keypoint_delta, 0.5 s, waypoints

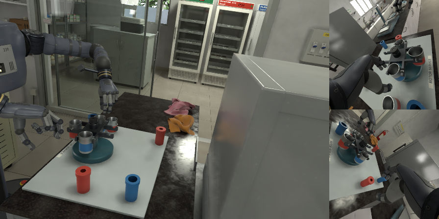R -296 371 536, 34 94 -2, 70 -24 67, 52, tips 15 13 124, 24 80 125, 6 80 125, -10 40 66, -21 39 59. L -217 428 905, 2 98 -17, -50 16 85, 53, tips 15 -13 125, 24 -80 125, 6 -80 125, -10 -40 66, -22 -40 59. Camera 599, 5 40 92, 99 -13 0

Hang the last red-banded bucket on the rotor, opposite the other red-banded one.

R500500500503499503497501497t500500500i500500500m500500500r500500500l501500500 L501513531488497458540500530t500501500i500499500m500500500r500500500l501500500
